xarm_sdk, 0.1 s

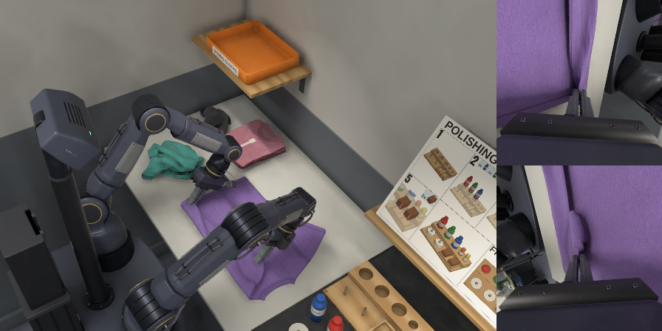R 422 -174 42, -61 0 -79, 79 0 -61, 4. L 366 139 32, -64 0 -77, -77 1 64, 3. Base. Camera -157 -914 1404, 40 57 -72, 83 -55 3
right.set_servo_cartesian([421.5, -174.1, 41.6, -142.3, 0.2, 90.2])
right.set_gripper_position(29)
left.set_servo_cartesian([365.9, 138.8, 31.9, 140.0, -0.4, -90.3])
left.set_gripper_position(25)
base.move(0.0, 0.0, 0.0)

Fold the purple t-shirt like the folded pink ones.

right.set_servo_cartesian([425.7, -173.8, 35.9, -142.4, 0.2, 90.2])
right.set_gripper_position(23)
left.set_servo_cartesian([368.5, 138.8, 30.3, 139.9, -0.4, -90.3])
left.set_gripper_position(2)
base.move(0.1, -0.2, 0.0)
